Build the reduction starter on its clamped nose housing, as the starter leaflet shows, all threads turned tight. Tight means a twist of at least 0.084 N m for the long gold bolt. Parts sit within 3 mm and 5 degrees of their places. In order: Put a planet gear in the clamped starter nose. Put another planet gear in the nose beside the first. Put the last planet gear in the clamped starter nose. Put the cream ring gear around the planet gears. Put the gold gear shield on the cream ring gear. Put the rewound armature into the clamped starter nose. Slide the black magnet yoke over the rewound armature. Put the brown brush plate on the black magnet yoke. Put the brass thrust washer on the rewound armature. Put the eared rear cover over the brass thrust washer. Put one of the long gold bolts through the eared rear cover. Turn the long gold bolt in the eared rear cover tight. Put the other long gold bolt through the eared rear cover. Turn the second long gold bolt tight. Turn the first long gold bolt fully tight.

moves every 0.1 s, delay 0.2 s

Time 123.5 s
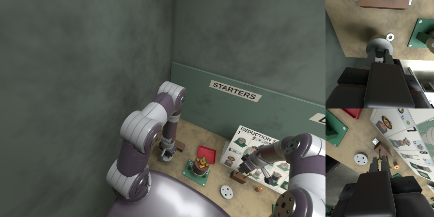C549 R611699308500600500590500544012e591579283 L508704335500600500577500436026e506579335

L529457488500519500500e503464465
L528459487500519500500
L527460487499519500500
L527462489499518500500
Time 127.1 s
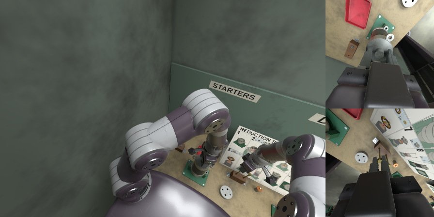C548 R611695308500600500590500544012e590578281 L554679316500600500489500401042e523561303

R495474500 L497477501500499499500
R490473500500498500500 L489474505500496499500
R484471500500496500500 L478476511500492500500
R474467500500495500500 L465485518500488501500
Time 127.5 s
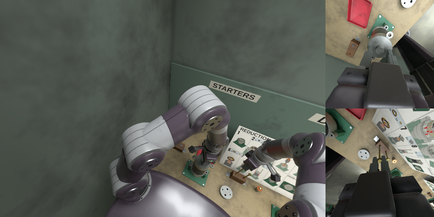C549 R609685308500600500590500545012e586570278 L553673316501600500490500401042e520558302

R466464501500494500500 L455494523500484501500
R460462501500492501500 L450500525500483500500
R458462500499491501500 L450503526500482500500
R458463500499491501500 L450506526500482501500
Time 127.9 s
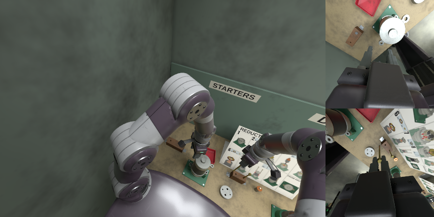C548 R599671309501600501586499551012e578560273 L539668324501600500508500400042e510551305

R459464500500492501500 L451508526500483501500
R459464500500492501500 L452511525501483501500
R460465500499492501500 L453513525501483501500
R462469500499492501500 L454515524501483501500
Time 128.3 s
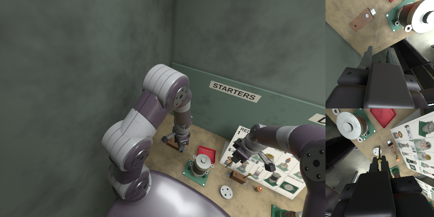C548 R583656309501600501579499561012e566550264 L519671335501600499532499405042e501550313

R466475500500493501500 L457516522501484501500
R470482500500494501500 L466514517501488501500
R475488500500495501500 L476510512501491501500
R482493499500496501500 L487505507
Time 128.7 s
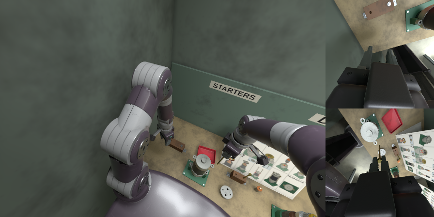C549 R568644309501600500572499569012e559544256 L502677345501600500553499415042e493554323

R488496499500497501500
R494498499 L499500499500500501500
hold
L500499499
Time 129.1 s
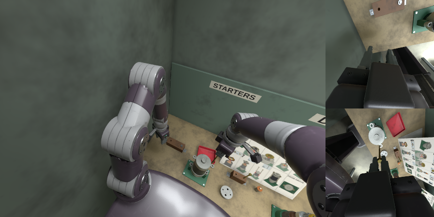C549 R561642309500600500568500573012e557543254 L497679348500600500558500419042e489556327

R500499499
hold
hold
hold
L501499498
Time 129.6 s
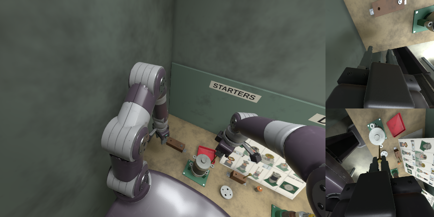C549 R561642310500600500568500573012e556543254 L497679348500600500558500419042e489556327

hold
hold
hold
R504506497
R509512496e503499507 Le500500499
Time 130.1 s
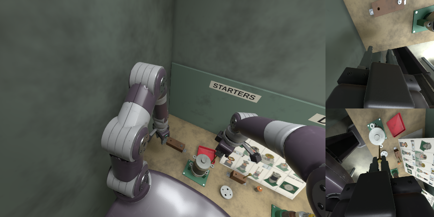C549 R561642310500600500568500573012e556543254 L497679348500600500558500419042e489556327

R509514496e503500509
R505512497501500499500e502499509 Le500500499
R502511498e501500508 Le500500498
R500509498
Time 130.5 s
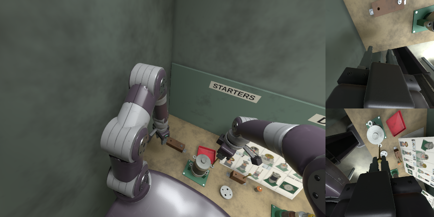C549 R564647309500600500568500573012e557543256 L497680348500600500558500419042e489557327

R500506498
hold
hold
hold
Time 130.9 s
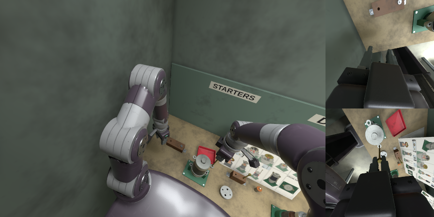C549 R564651308500600501568499573012e558544259 L497680348500600500558500419042e489557326

R499507499
R499516499
R500521499
R500521499500500500500
R500521499
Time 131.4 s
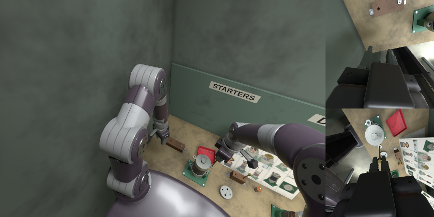C548 R564654309500600501568499573012e558545262 L497680348500600500558500419042e489557327

R500521498
R500521498
R499521498
R499521498
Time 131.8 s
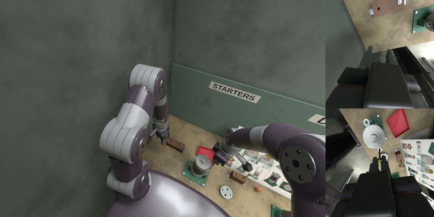C549 R564663308500600500568500573012e559549267 L497680348500600500558500419042e489557326

R500520498
R500518499
R500516499
R500513498
